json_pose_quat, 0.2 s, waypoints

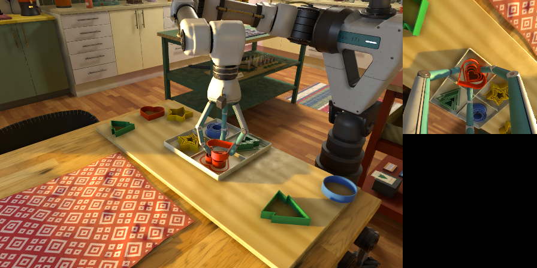R 504 -103 76, 0 0 -100, 26 -97 0, 53, tips 0 -32 199, 29 17 199, -29 16 199. Base. Camera 946 400 503, -52 -70 -50, -80 59 1
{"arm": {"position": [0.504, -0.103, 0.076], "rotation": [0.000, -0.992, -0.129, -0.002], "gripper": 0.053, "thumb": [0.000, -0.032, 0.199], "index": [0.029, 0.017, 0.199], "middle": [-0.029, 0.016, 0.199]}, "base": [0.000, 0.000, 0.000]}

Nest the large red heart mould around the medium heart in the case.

{"arm": {"position": [0.503, -0.119, 0.068], "rotation": [0.000, -0.946, -0.325, 0.000], "gripper": 0.038, "thumb": [0.000, -0.027, 0.198], "index": [0.021, 0.011, 0.198], "middle": [-0.021, 0.012, 0.198]}}
